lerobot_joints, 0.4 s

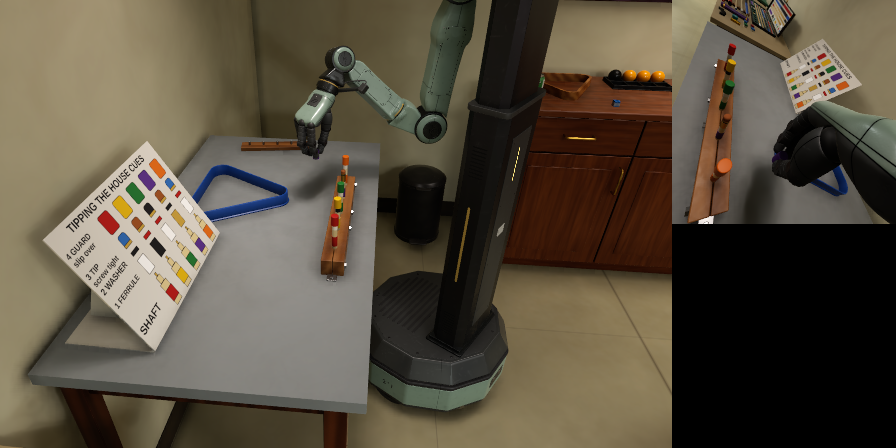R joints -46 -1 133 25 -102 -32, 279 347 154, 1 0 -100, 1 100 0, 10, tips 20 41 148, 30 69 150, 8 69 149, -14 52 68. Torso joints 694. Base. Camera -603 1313 767, 53 -64 -55, -77 -64 1
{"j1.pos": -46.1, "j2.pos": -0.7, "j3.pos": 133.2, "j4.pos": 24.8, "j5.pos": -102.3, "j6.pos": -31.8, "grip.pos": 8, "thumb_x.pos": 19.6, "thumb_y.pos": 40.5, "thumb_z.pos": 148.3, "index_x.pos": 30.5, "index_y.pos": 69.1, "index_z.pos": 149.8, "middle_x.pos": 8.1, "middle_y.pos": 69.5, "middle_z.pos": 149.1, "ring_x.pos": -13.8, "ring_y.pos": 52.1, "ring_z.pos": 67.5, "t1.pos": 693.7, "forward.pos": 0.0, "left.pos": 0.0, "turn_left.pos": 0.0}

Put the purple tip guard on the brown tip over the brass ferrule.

{"j1.pos": -57.1, "j2.pos": -1.5, "j3.pos": 138.0, "j4.pos": 26.9, "j5.pos": -106.8, "j6.pos": -30.8, "grip.pos": 0, "thumb_x.pos": 20.5, "thumb_y.pos": 49.3, "thumb_z.pos": 146.1, "index_x.pos": 29.6, "index_y.pos": 64.9, "index_z.pos": 148.6, "middle_x.pos": 8.0, "middle_y.pos": 65.6, "middle_z.pos": 147.5, "ring_x.pos": -13.8, "ring_y.pos": 51.5, "ring_z.pos": 67.4, "t1.pos": 693.7, "forward.pos": 0.0, "left.pos": 0.0, "turn_left.pos": 0.0}
